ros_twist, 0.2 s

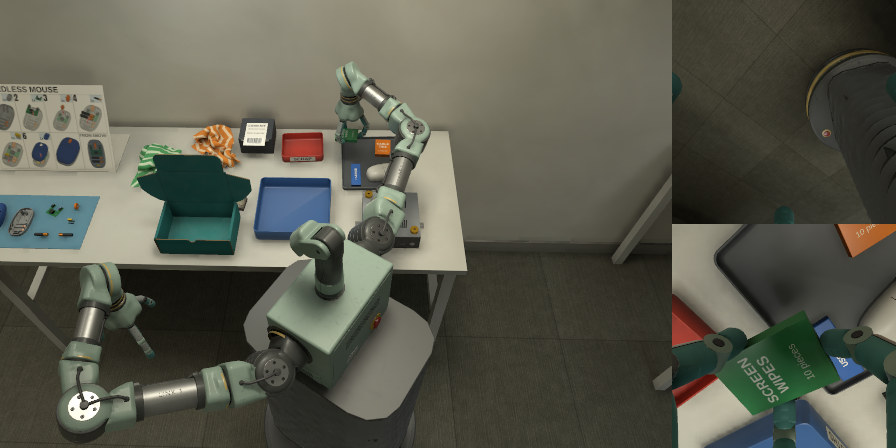R 388 -647 125, 0 0 -100, -84 54 0, 58, tips 0 -37 146, 31 18 146, -33 19 146. L 428 290 173, 0 0 -100, 25 -97 0, 142, tips 0 82 147, 71 -41 147, -71 -41 147. Base. Camera -340 499 1413, 34 -50 -80, -83 -56 -1

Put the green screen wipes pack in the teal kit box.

right_twist: {linear: {x: 0.019, y: 0.258, z: 0.005}, angular: {x: -0.01, y: -0.01, z: -0.89}}
right_gripper: {position: 0.044}
right_thumb: {thumb_x: 0.000, thumb_y: 0.000, thumb_z: 0.000}
right_index: {index_x: 0.005, index_y: 0.000, index_z: 0.003}
right_middle: {middle_x: 0.000, middle_y: -0.006, middle_z: 0.003}
left_twist: {linear: {x: 0.000, y: 0.000, z: 0.000}, angular: {x: 0.00, y: 0.00, z: 0.00}}
left_gripper: {position: 0.142}
left_thumb: {thumb_x: 0.000, thumb_y: 0.000, thumb_z: 0.000}
left_index: {index_x: 0.000, index_y: 0.000, index_z: 0.000}
left_middle: {middle_x: 0.000, middle_y: 0.000, middle_z: 0.000}
cmd_vel: {linear: {x: 0.000, y: 0.000}, angular: {z: 0.00}}
